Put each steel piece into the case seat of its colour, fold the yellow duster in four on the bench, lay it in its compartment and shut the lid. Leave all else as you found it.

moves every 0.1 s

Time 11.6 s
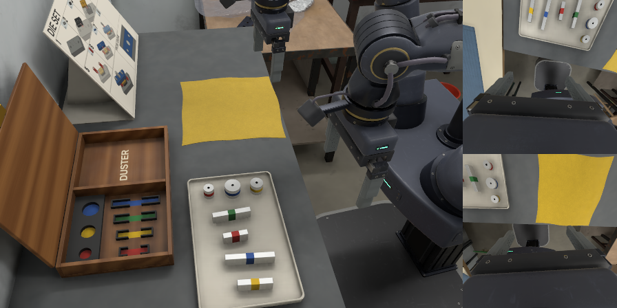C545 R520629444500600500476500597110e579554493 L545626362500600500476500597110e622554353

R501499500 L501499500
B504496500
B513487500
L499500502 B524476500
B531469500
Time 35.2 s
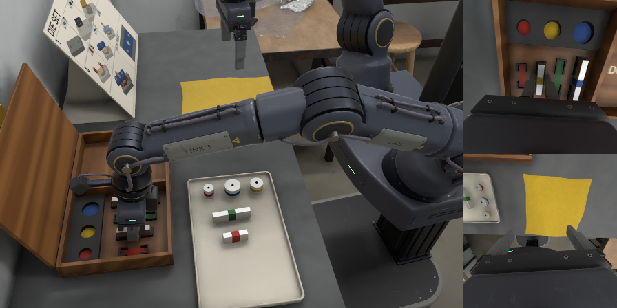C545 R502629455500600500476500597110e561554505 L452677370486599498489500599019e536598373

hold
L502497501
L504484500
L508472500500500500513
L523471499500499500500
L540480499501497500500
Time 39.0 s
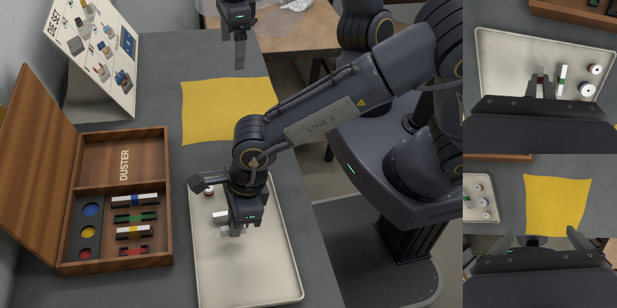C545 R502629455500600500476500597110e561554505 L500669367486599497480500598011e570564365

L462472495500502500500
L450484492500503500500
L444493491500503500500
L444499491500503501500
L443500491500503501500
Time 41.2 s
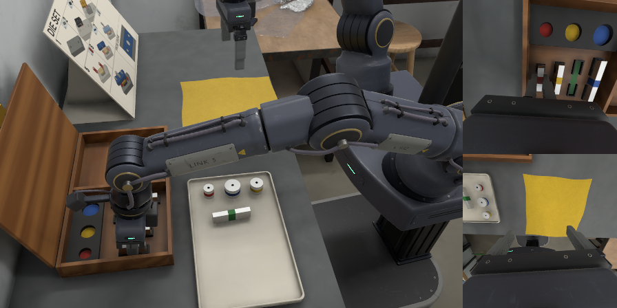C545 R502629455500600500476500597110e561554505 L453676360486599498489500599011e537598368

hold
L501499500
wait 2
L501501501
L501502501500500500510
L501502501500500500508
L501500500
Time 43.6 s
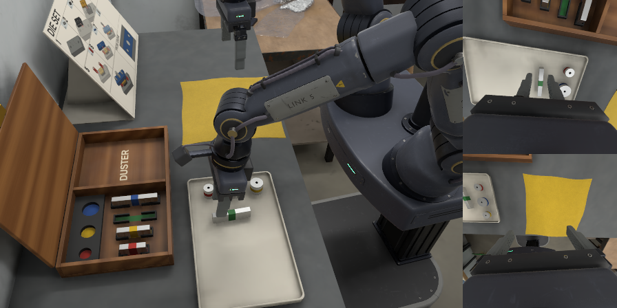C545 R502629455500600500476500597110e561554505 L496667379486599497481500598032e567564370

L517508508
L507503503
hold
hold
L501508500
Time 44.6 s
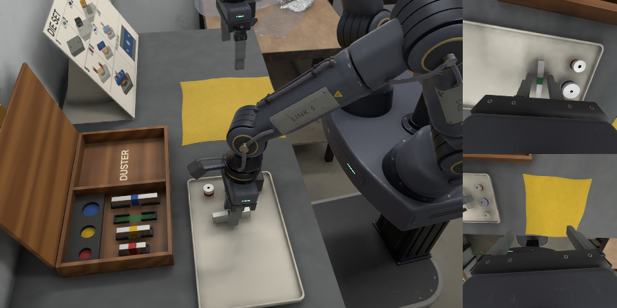C545 R502629455500600500476500597110e561554505 L500678380487599498481500598032e564566371

hold
L501499500500500500468
hold
hold
hold
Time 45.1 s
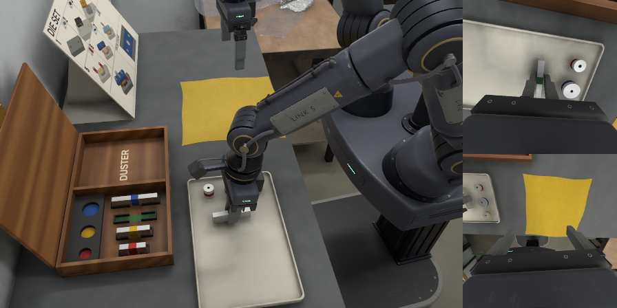C545 R502629455500600500476500597110e561554505 L500678380487599498481500598012e564566371

hold
hold
L500497500
L499483500
L494468500
L478464500500501501500
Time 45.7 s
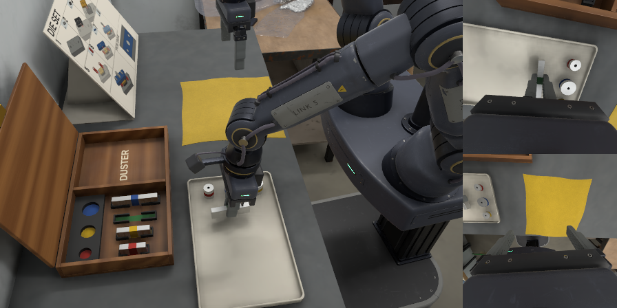C545 R502629455500600500476500597110e561554505 L499672380487599498481500598011e567564370

L461471499
L449484499500502500500
L444493499500503500500
L443499499500503501500
L443499500500503501500
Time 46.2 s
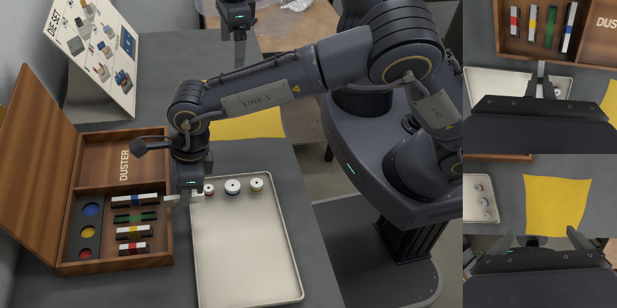C545 R502629455500600500476500597110e561554505 L474664380487599498485500599011e553574373

L443502499499503501500
L446508499499503501500
L460517499
L478523499
L491517499
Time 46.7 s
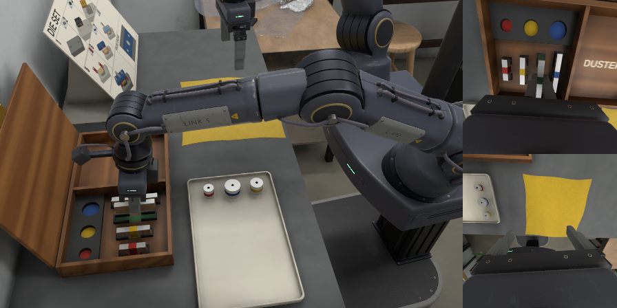C545 R502629455500600500476500597110e561554505 L451671380487599498489500599011e536596378

L498507500
hold
hold
hold
L500499500
L501501500
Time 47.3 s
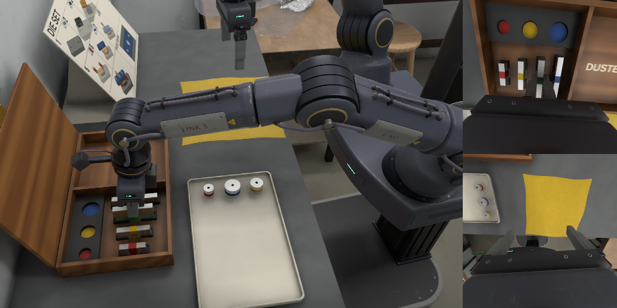C545 R502629455500600500476500597110e561554505 L450673380486599498488500599011e535597378

L501503500
L501504499
L501504499
L501504500
L502504501
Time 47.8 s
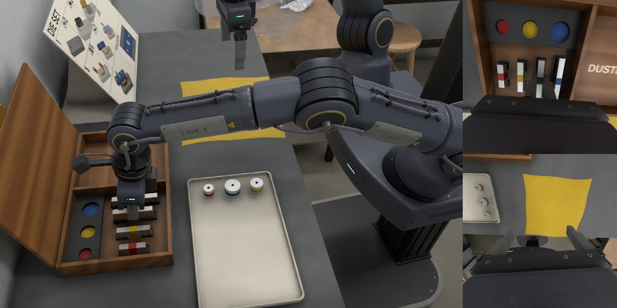C545 R502629455500600500476500597110e561554505 L450675380486599498488500599011e535598378

hold
L501499500500500500500
L501499500500500499500
hold
hold
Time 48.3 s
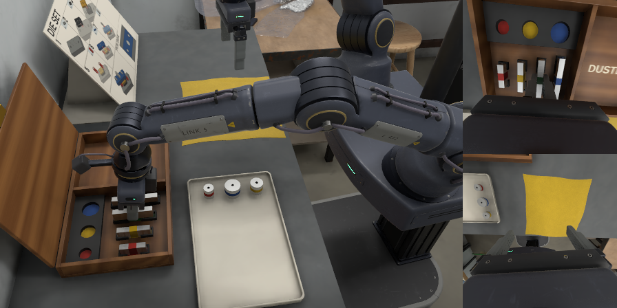C545 R502629455500600500476500597110e561554505 L450675380486599498488500599011e535598378

hold
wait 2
L503498501501501499500
L504496501
hold
hold
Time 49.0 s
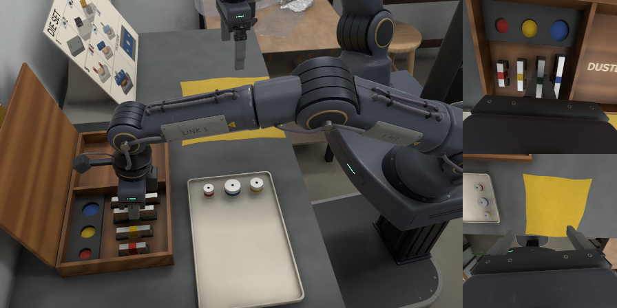C545 R502629455500600500476500597110e561554505 L451674380487599499489500599011e535597378

L501500500
L501502500
L501504500
L501503500
L501502500
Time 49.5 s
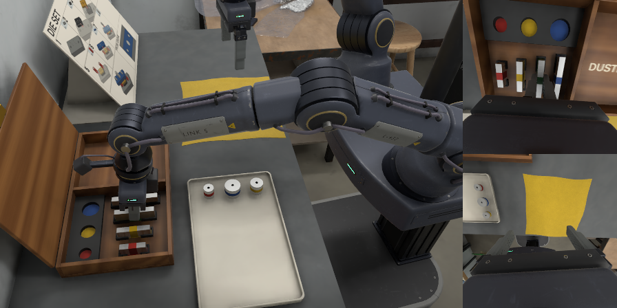C545 R502629455500600500476500597110e561554505 L451676380487599499489500599011e535598378

hold
hold
L501500500
L500502500499500501510
L501502499499500501508
L501500500
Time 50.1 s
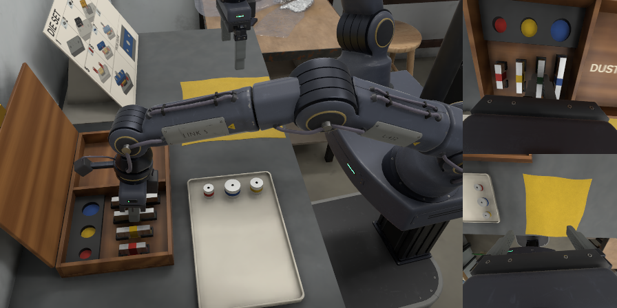C545 R502629455500600500476500597110e561554505 L451677380486599498489500599011e535598378

hold
hold
hold
L502496500
L503485501
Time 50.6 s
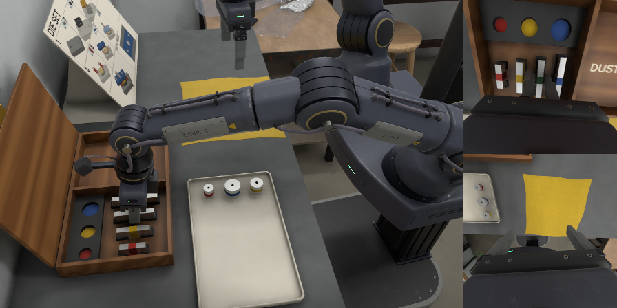C545 R502629455500600500476500597110e561554505 L451676380486599498489501599019e535597378

L505473502500500501523
L513471506500500505500
L523478510499500510500
L532486513498500514500
L537492516498500515500
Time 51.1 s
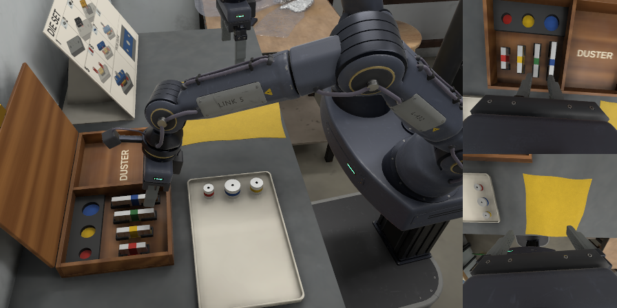C545 R502629455500600500476500597110e561554505 L461665384471595496489500599039e547579377

L541496517498500516500
L543497518498500517500
L543500519499500514500
L540505518499500510500
L534509515499500506500
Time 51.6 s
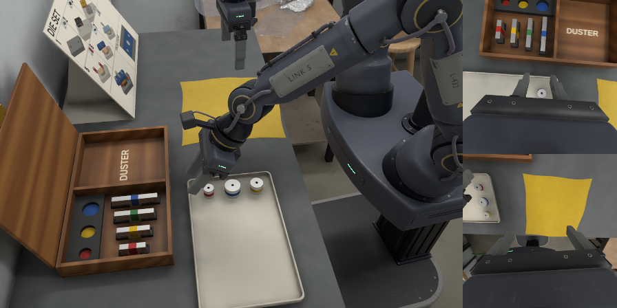C545 R502629455500600500476500597110e561554505 L481666393448585494489500599042e566562386

L529512513
L518509507
L508504502
hold
hold
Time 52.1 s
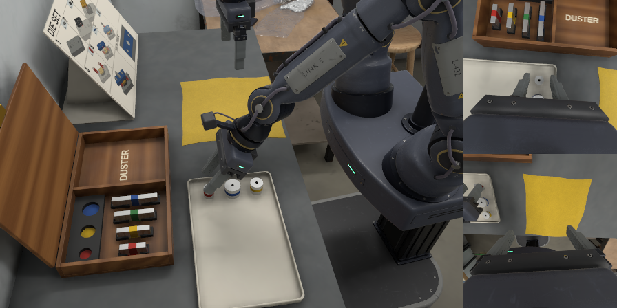C545 R502629455500600500476500597110e561554504 L487669395447585494489500599042e569560394

L501507501
L501514501
L501517500
L500514499
L500508500
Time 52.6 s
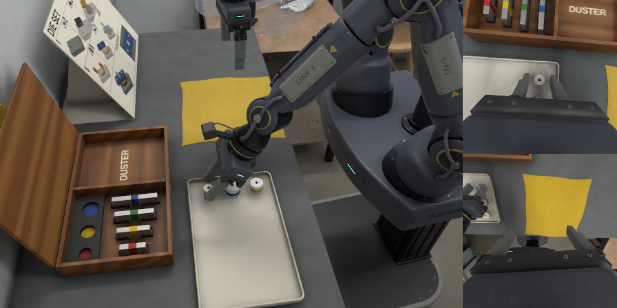C545 R502629455500600500476500597110e561554504 L487676396448585494489500599042e565562398

hold
L501499500
L501499499500500500460
L501500500500500500460
L501500500500500500460
hold
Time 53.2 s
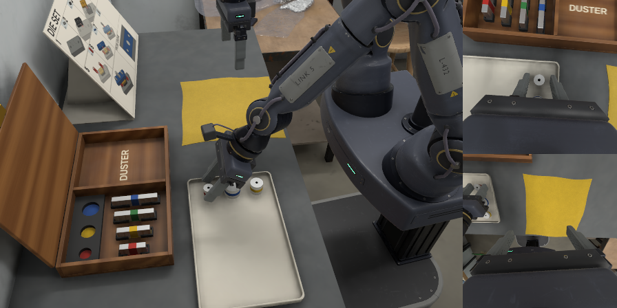C545 R502629455500600500476500597110e561554505 L487676396448585494489500599040e564563399

L501499500500500500460
L501499500
hold
hold
L501496500
L500484499
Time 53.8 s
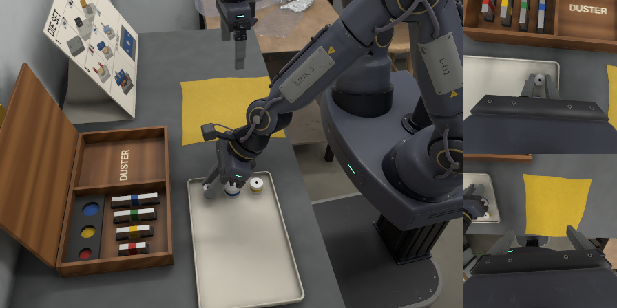C545 R502629455500600500476500597110e561554505 L487676396448585494489500599021e565563398

L496471497
L484467489
L472472480501499500500
L462484474501498500500
L457493471500498501500
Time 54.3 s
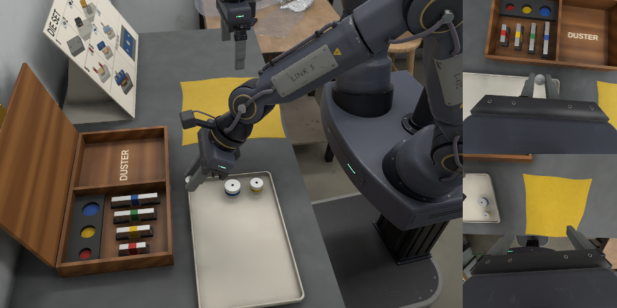C545 R502629455500600500476500597110e561554505 L477663389448585494487500599021e566562384

L455500470
L456500470500499501500
L456500470500498501500
L456500470500498501500
L455500470500498500500
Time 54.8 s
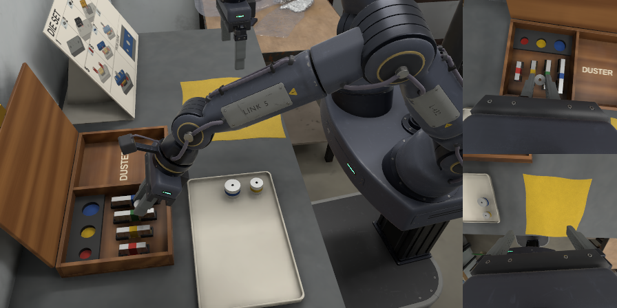C545 R502629455500600500476500597110e561554505 L453663374448585492484500599021e552575374

L455500470500498500500
L456504471
L459508473499499501500
L469515479
L481519488
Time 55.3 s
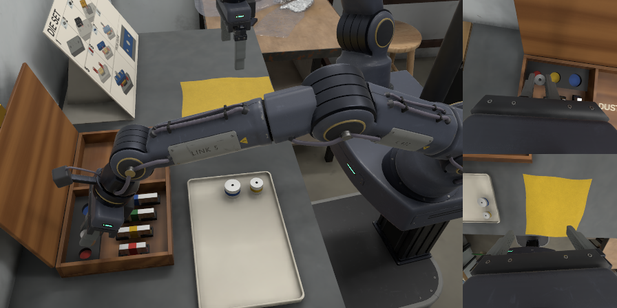C545 R502629455500600500476500597110e561554505 L431667360449586491482500598021e537597369

L492513495
L498504499500500501500
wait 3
L501499500
hold
L501500500
